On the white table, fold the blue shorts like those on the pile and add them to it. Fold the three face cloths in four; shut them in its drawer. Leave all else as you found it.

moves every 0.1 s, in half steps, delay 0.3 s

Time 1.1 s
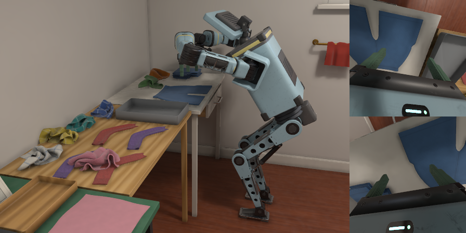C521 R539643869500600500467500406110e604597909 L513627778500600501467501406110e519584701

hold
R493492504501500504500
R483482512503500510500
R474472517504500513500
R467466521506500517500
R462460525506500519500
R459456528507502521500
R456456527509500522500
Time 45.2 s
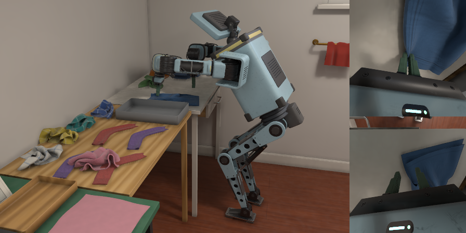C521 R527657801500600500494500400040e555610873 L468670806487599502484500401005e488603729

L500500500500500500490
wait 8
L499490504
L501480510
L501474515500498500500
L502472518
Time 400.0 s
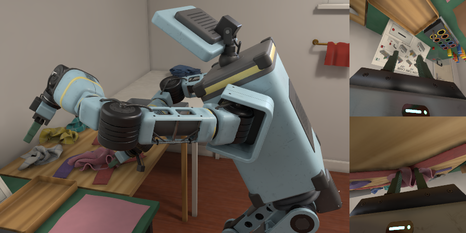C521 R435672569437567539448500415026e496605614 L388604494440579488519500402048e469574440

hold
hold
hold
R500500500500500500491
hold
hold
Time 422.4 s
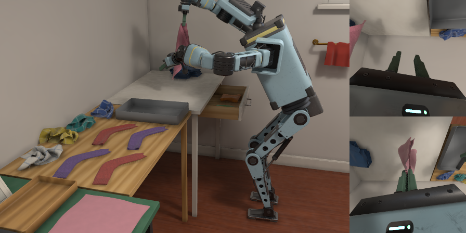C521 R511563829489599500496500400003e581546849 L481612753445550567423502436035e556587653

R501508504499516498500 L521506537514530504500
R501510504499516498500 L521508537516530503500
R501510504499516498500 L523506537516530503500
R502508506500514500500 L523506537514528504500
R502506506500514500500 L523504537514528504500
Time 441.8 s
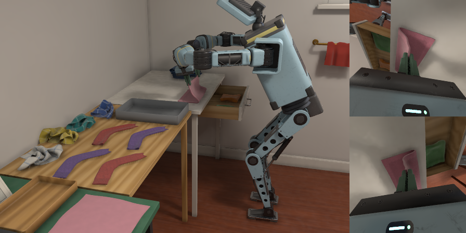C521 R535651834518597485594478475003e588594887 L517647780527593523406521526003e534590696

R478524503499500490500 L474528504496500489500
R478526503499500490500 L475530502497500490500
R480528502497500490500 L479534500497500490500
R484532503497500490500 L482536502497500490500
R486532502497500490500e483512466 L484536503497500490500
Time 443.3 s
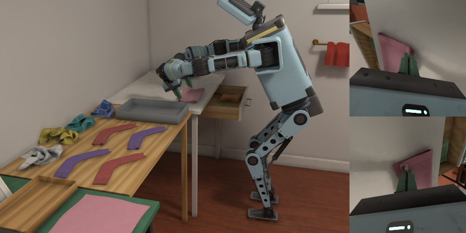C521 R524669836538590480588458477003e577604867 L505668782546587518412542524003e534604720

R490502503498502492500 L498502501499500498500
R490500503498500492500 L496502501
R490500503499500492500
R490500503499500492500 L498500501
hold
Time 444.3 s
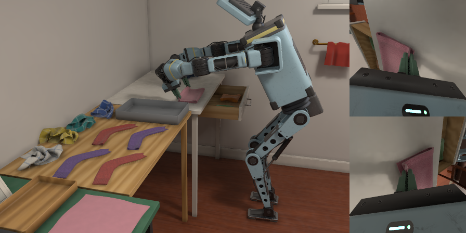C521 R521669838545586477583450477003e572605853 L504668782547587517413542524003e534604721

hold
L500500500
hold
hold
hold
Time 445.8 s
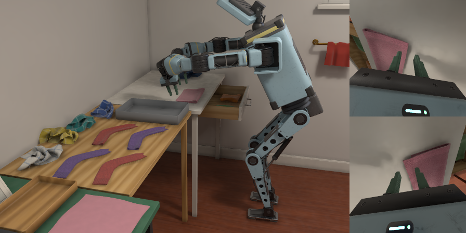C521 R511662841515598486595482474038e577598869 L495661784522594524405516526033e533597712

R501472504502500514500 L496472495504500513500
R500490500
hold
hold
hold
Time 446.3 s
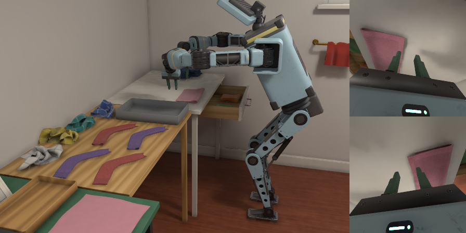C521 R511654843497599489597500474044e582593880 L494653782508596528403500526036e533591703

hold
R505502496500510500503 L498496494502500499500
R510502492502518499507 L498494488
R513500489501524497500 L499492484502500499500
R515500489501526497505 L499488484504500499500
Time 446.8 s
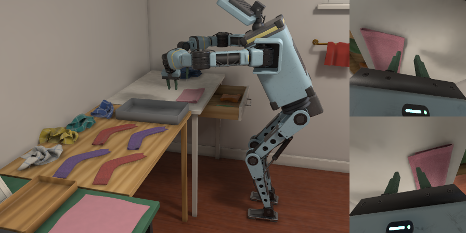C521 R511654842497599489596499471047e582593880 L493652782508595529403500526036e533592703

R517500488501528497500 L498488482
R518500486501530497505 L500490481504502499500
R518500486501532497500 L501490479
R520502483501532497505e504492505 L501488479504500499500
R522502482501532497500 L502486480
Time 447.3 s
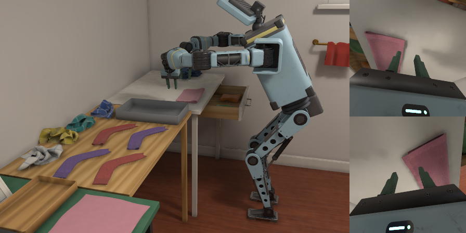C521 R515654839497600492585498448061e584592882 L493650777509595531403500526036e534591697

R522500482501534497506 L502486480504500501500
R522502482501536497500 L504488480504500499500
R522502482501538497505 L504488480504500499500e505490477
R523504480501538497500 L506488481504500499500
R525504479501536497505 L507486483504500499500
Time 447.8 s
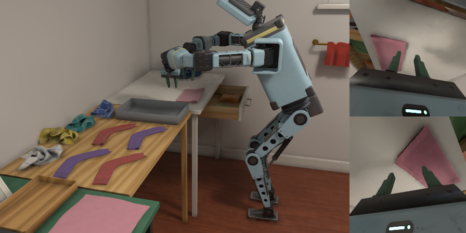C521 R521654834496600494564498423072e585591883 L494646772509593535403500526036e535590691

R525506479501536497500 L508486485
R523510480501536497504e499498498 L508488485502500499500
R522514478501536497500e496498495 L510488484504500499500
R522516478501536497505 L512488484
R522520478501534497500 L512490484502500499500
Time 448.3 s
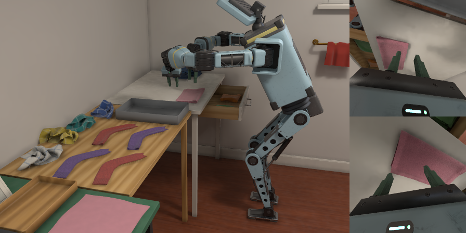C521 R528656829497600497533498406086e585591883 L495643767510592537403500526036e537588684

R521520481501534497503 L510488486502500499500
R521522481501532497500 L511490488502500499500
R521522481501530497503 L511490488502500499500
R519522481499528498500 L511490488502500499500
R517522482499526498503 L511490490
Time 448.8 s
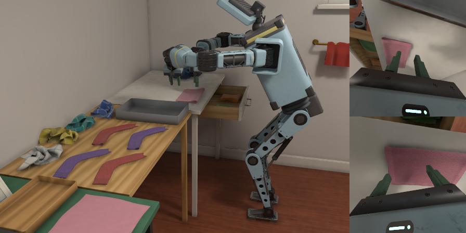C521 R534661823498600499501499400094e584594882 L498640763510591539403500526036e539588679

R516520484501524497500 L510492492502500499500
R515516487502520499500 L509494495
R508510491500512500500 L507496496
hold
L500500500
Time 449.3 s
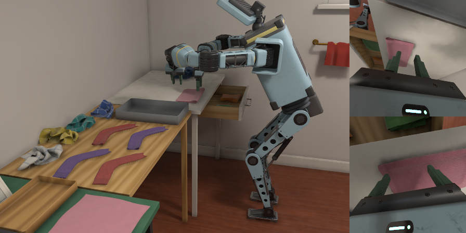C521 R538667818500600500477500403100e583597880 L501637760511591541403499526036e541587675

hold
R500502500
R500510500e499496498
R501518502
R498520501
R500522500
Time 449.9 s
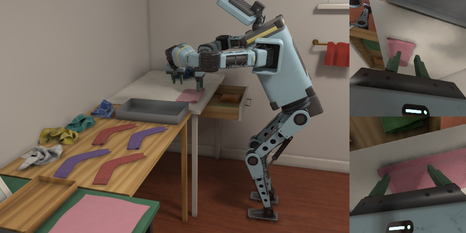C521 R539668818500600500476500403100e582597879 L502637760511591541403500526036e541587674

R500512500
hold
hold
R504500501500502500500
R510500499
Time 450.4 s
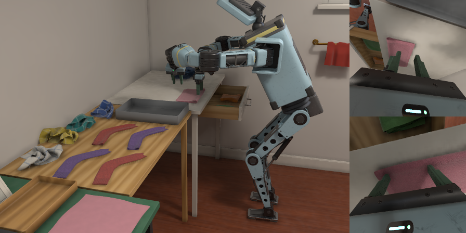C521 R539672818500600500476500403100e582599879 L502637760511591541403500526036e541587674

R512500498500502500500
R512500498502504499500
R512500498
R510500499500502500500
R510502499500504500500
R510502499499504498500
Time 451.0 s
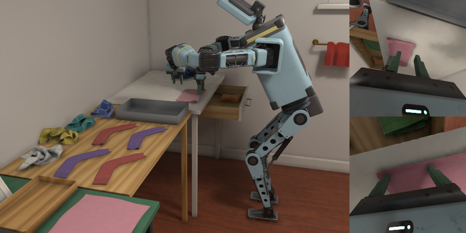C521 R541672817500600501473501404100e583599880 L502637760511591541403500526036e541587674

R508500499
hold
hold
hold
R497478499501500502497 L500496481
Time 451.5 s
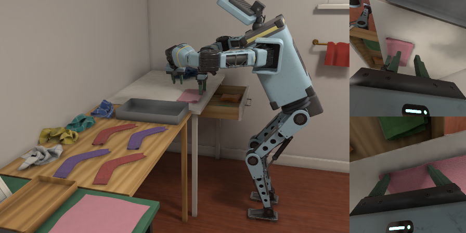C521 R544672817501600500471500404100e584600881 L502637760511591541403500526036e541587674

R497460497501500502490 L500490462
R493460492 L500486454
R489470487500498500492 L502486453
R481476475 L501486451
R473482462498498501491e476488464 L498486450
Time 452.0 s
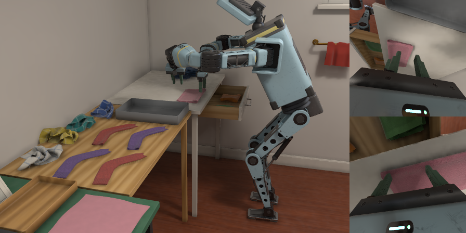C521 R543666816500600501471501404090e583597881 L502635753510591541403499526036e544587670

R462486449e469490449 L498486450
R455488439500498500491e464494434 L501488451
R451490434 L500488454
R451492432500498500491 L500486454
R454496437 L500488456
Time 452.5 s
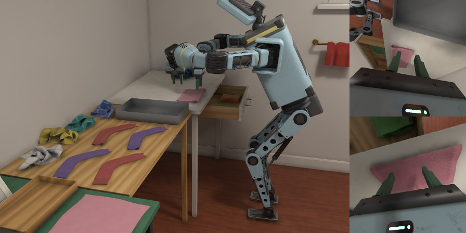C521 R534661805500600500473500404064e576594869 L502631740510591541403499526036e549586661

R459500444501498502494 L501488458e517494480
R466510452501498502500 L500490462e517490482
R470520459500498500495 L499490465
R472526465 L500490468
R480532471 L500496475501500497500
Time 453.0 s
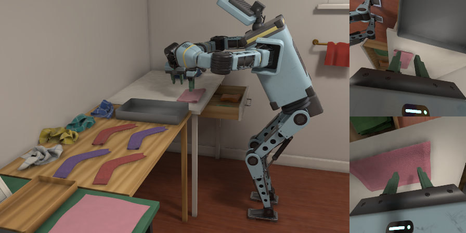C521 R522661789500600500474500403049e569596849 L502628728510591541403499526036e555585655

R488516483499498503500 L500496487
L501498496
hold
hold
R500508500
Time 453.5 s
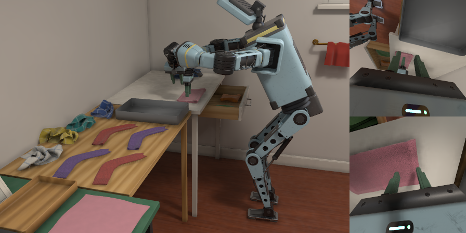C521 R518666782500600500476500403044e569599840 L502627722511590541403500526036e557585653

R500516500
R499522498
R499524498
R500524500
R500520500
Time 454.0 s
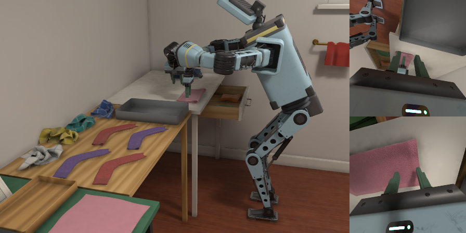C521 R518669782500600500476500403044e569601839 L502626722511590541403500526036e557585653

hold
hold
R500500500
hold
R500502500
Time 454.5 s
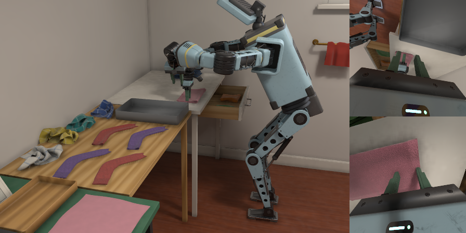C521 R518673782500600500476500403044e569603838 L502626722511590541403500526036e557585653

R500504500
R500506500
R500506500
R500506500
R500508500
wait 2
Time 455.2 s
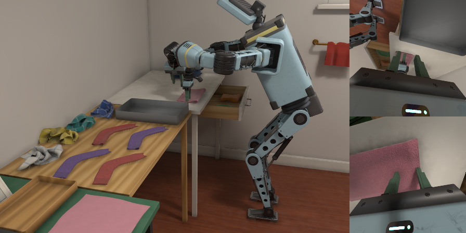C521 R518674782500600500476500403044e569604838 L502626722511590541403500526036e557585653

R500506500502502499495
hold
R500506500500500500495
hold
R500506500500500500494
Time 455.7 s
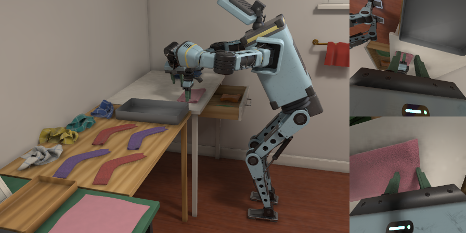C521 R518674782500600500475500403039e569604838 L502626722511590541403500526036e557585653

hold
R500506500500500500494
hold
R501506502500500500494
hold
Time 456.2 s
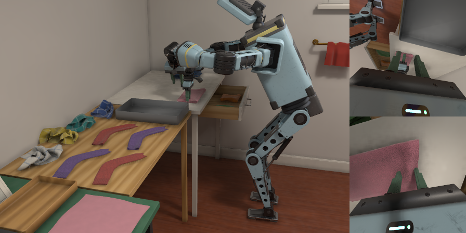C521 R518674782500600500475500403028e569604838 L502626722511590541403500526036e557585653

R500508500500500500494
hold
R500506500499500498494
hold
R501506502500500500495
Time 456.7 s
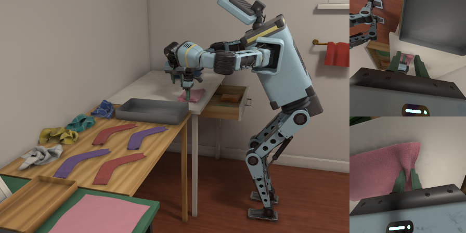C521 R518674782499600500475500403017e569604838 L502626722511590541403500526036e557585653

hold
R501506502502500499495
R501506502502500499495
R501506502500500500495
R501508502500500500495
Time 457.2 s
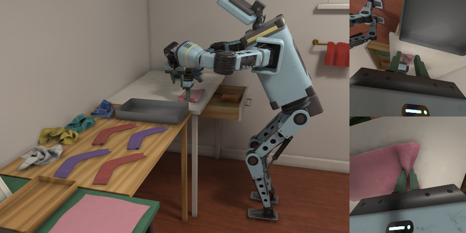C521 R518674782500600500475500403009e569604838 L502626722511590541403500526036e557585653

hold
hold
R501492502
R501484504
R502478506
R502474506
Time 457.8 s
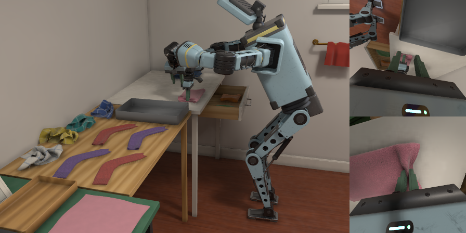C521 R518674782500600500475500403008e569604838 L502626722511590541403500526036e557585653

R501470508
R502470508499500498500
R503472510497498499500
R504472511496498499500
R506470517494500502500
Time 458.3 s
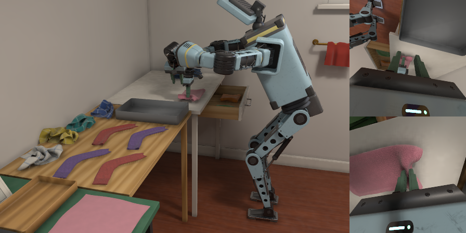C521 R518667784500600500475500403008e569600841 L502626722511590541403500526036e557585653

R505470522492500502500
R506470525492500501500
R507472527492500501500e511484547
R507476529490500501500
R508480531490500503500
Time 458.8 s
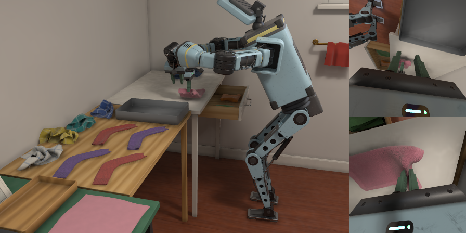C521 R519659788499600495476495403008e570597851 L502626722511590541403500526036e557585653

R509484533488500502500
R509486533486500502500
R509488533484498503500
R509488535485498505500
R510490537485500505500
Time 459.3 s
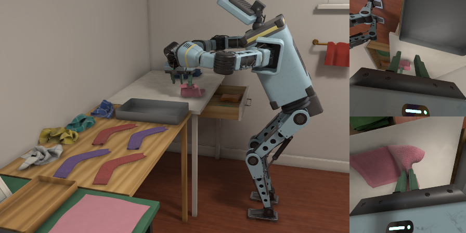C521 R522653797497599485475485404008e574596865 L502626722511590541403500526036e557585653

R510492537484500503500
R510498537484500503500
R507500535482500504500e534510548
R509504535482500504500
R509508535482500504500
